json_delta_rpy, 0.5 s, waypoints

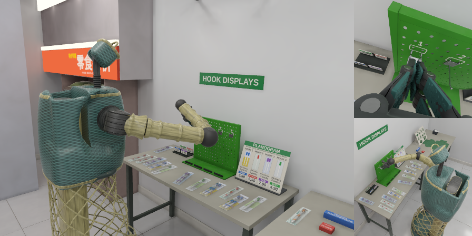R 831 24 319, 66 6 -75, 10 -99 1, 2. Base. Camera -499 -1481 798, 59 78 -21, 80 -60 2

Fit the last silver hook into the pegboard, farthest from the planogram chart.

{"arm": {"position": {"x": 11.3, "y": 1.1, "z": 4.5}, "rotation": {"roll": 0.0, "pitch": -0.1, "yaw": 0.0}, "grip": 0.00}}
